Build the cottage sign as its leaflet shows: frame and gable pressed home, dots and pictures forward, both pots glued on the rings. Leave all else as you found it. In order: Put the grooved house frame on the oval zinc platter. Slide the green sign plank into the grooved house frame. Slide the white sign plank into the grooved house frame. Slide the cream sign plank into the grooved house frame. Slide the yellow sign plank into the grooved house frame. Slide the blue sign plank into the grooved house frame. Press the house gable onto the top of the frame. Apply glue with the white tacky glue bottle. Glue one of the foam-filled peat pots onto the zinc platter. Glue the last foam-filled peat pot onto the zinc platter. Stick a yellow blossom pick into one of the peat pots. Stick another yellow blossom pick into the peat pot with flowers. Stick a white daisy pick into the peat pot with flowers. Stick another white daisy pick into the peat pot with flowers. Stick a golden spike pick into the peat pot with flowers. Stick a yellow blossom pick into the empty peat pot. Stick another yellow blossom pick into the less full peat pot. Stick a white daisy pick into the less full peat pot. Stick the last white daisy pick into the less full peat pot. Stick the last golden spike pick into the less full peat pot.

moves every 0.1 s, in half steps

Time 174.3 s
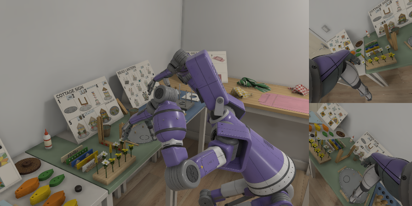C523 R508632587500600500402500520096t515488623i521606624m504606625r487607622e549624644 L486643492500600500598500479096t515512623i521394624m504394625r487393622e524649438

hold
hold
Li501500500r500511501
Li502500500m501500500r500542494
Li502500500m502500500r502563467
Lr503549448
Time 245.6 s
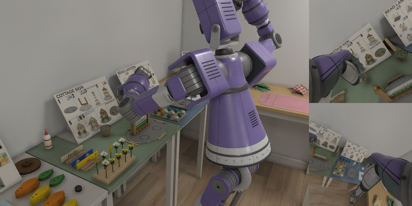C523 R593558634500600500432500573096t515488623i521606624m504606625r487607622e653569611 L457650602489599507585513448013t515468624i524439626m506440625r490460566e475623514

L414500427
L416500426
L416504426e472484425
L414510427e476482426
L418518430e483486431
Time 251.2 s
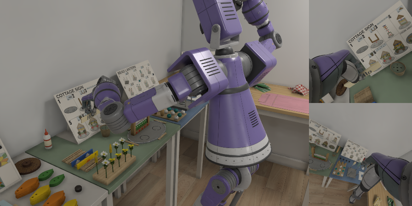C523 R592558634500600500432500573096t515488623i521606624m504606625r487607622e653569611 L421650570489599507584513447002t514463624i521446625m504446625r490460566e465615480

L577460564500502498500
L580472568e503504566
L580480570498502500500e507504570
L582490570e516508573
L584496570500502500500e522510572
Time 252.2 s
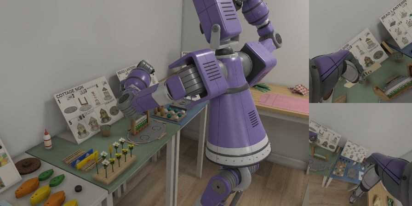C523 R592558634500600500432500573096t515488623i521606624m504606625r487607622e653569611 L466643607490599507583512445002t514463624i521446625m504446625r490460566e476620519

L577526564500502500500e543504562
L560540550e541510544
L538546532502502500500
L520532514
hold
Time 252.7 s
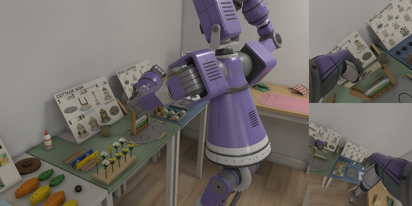C523 R593558634500600500432500573096t515488623i521606624m504606625r487607622e653569611 L480652619490599507582512444002t514463624i521446625m504446625r490460566e485622529

L500500500
hold
hold
L500502504490498499500
L501504506482498500500
L503506506486498501500
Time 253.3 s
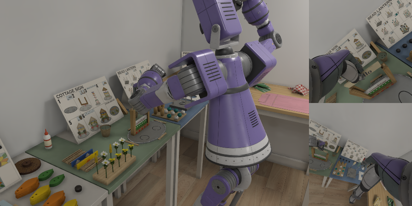C523 R592557634500600500432500573096t515488623i521606624m504606625r487607622e653569611 L480652619490600500582508444002t514463624i521446625m504446625r490460566e486620532

L500510502
L498510500500500500500
L500510500
L502510500
L502510502
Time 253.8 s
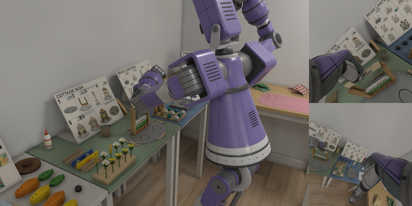C523 R592557634500600500432500573096t515488623i521606624m504606625r487607622e653569611 L480655619490600498582507444002t514463624i521446625m504446625r490460566e487621533

L500512502
L500512500
L500514498508500495500
L498514496511500493500t500497500i501500501m500499500
L498510496510500495500t500495500
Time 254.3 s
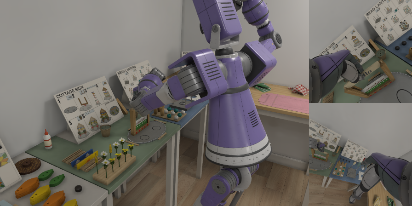C523 R592558634500600500432500573096t515488623i521606624m504606625r487607622e653569611 L480659619493600503583507444003t514463625i521445626m504445626r490460566e487623530

L498502498504500498500t501493499i501501500m499500499
Lt501491498i500504499
Lt501491497i499506498m500503498
L500502500t501491495i499507497m501505498
L500514500504500498500
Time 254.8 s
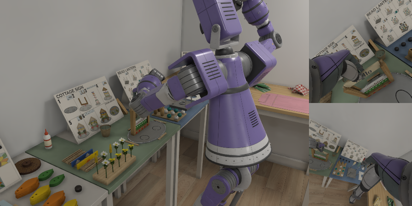C523 R593558634500600500432500573096t515488623i521606624m504606625r487607622e653569611 L480659619494600504583507444002t514461625i521444626m504444625r490460566e487624529

L500528498506500497500
L500542498504500498500
L500550500
L500554500
L500552500e508512495
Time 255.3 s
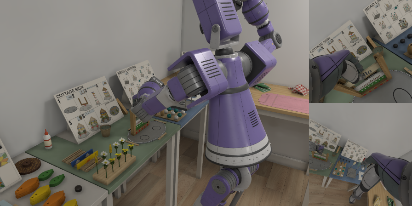C523 R592558634500600500432500573096t515488623i521606624m504606625r487607622e653569611 L480671619496600507583507445002t514462624i521445625m504445625r490460566e489629527

L500540500e504506498
L500526500
L500512500
L500504500
hold
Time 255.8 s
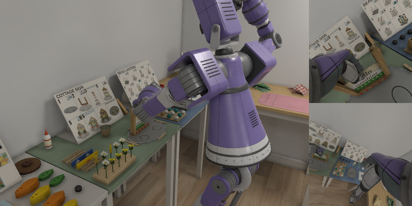C523 R593557634500600500432500573096t515488623i521606624m504606625r487607622e653569611 L480677619496600507583507445002t514462624i521445625m504445625r490460566e490630527

hold
L500500500
Lt500499500i500501500m500501500
Lt501500500i500501500m500501500
Lt500501500i500499500m500499500
Lt500501500i500498500m500498500
Lt500501500i500497500m500497500
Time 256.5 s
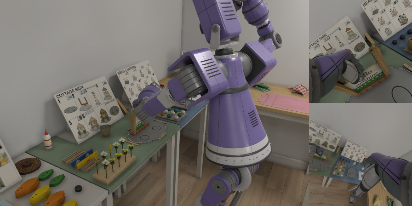C523 R592558634500600500432500573096t515488623i521606624m504606625r487607622e653569611 L480677619496600507583507445005t515464624i522443626m504444625r490460566e490630527

Lt500502500m500497500
L502488500i500497500m500497500
L506468497t500502500i501498500m501498500
L521466486m502498500
L545480471i502499500
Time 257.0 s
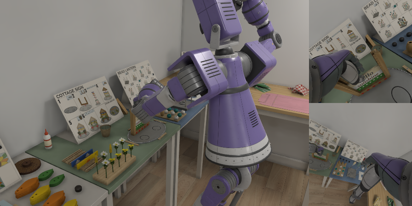C523 R592557634500600500432500573096t515488623i521606624m504606625r487607622e653569611 L482672618496600507583508445012t514466624i522440626m505440625r490460566e489629526

L566494455
L575498444500498502500e507526471
L555502430e496524458
L513506416e479520438
L472512408496498500500e463512419
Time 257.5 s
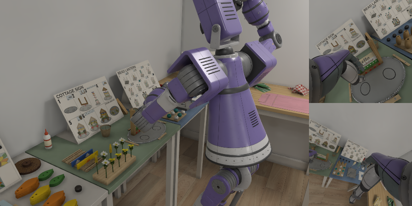C523 R593558634500600500432500573096t515488623i521606624m504606625r487607622e653569611 L495671601494600508583509445012t514467624i524439626m506439625r490460566e488636515

L441510414e457500412
L423510420e454490408
L418508424500500502500e454480408
L416508430500498502500
L412508431
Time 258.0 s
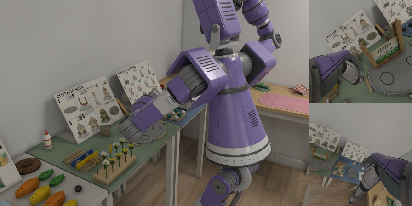C523 R592558634500600500432500573096t515488623i521606624m504606625r487607622e653569611 L475674580493599507584510446012t514467624i524439626m506439625r490460566e476633490

L415508433
L412506429498500502500e473458418
L416506432e478454426
L412506431500498502500e482454427
L414508431e489456433
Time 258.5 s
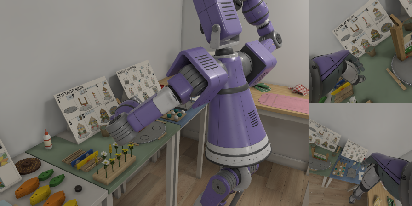C523 R592558634500600500432500573096t515488623i521606624m504606625r487607622e653569611 L452675561492599506584510447012t515467624i524439626m506439625r490460566e470622469

L414508431e492456439
L412508431500498502500e494456446
L416516432e497462456
L416524432
L421536436500498502500
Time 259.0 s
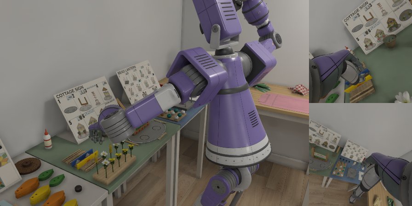C523 R593557634500600500432500573096t515488623i521606624m504606625r487607622e653569611 L429680542491599506584511448012t515467624i524439626m506439625r490460566e469611455

L434548447
L458558464
L480548482
L493524495
hold
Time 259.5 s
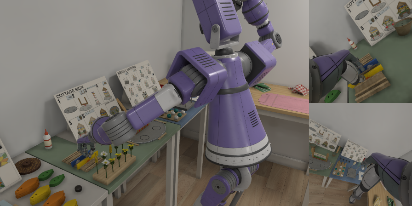C523 R592558634500600500432500573096t515488623i521606624m504606625r487607622e653569611 L418691534490599506585512448012t515467624i524439626m506439625r490460566e470614455

hold
hold
L500518500
L500534500500498502500
L500526500
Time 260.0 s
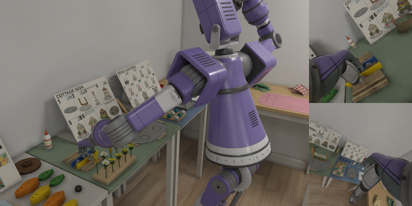C523 R592558634500600500432500573096t515488623i521606624m504606625r487607622e653569611 L419696534490599506585512449012t515467624i524439626m506439625r490460566e471616456

L500508500
hold
hold
Lt501494500i497507499m498506500
hold
Li498505500m499505500
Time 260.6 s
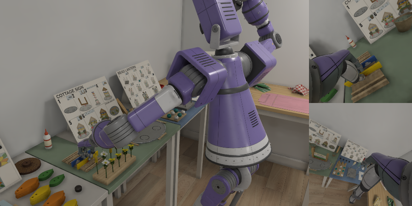C523 R592558634500600500432500573096t515488623i521606624m504606625r487607622e653569611 L418696534489599506585513449004t515463624i521444625m504444626r490460566e471617456

Lt500497500i499503500
Lt500495500i500504500m500503499
Lt500493499i500505499m500505499
Lt500491498i500505498m500506498
Lt501490496i500502498m500506497
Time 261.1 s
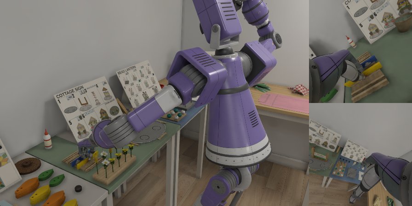C523 R593558634500600500432500573096t515488623i521606624m504606625r487607622e653569611 L418696534489599506585513449002t515463625i521446626m504446626r490460566e471617456

Lt501489495i500499499
hold
hold
Lt499499500i499504500m501501499
L500498500t499498501i499507499m502502499
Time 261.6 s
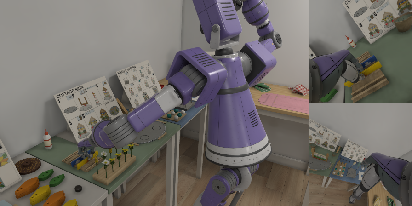C523 R592558634500600500432500573096t515488623i521606624m504606625r487607622e653569611 L418696534489599506585513449003t514463625i521444626m504444626r490460566e471617456

L500482500m502503498
L500462502t500494500i500508498m501504498
L507446511t501491497i500506497m499504498
L516434522t502488495i500502499m498504499
L524424536498502500500e486470499
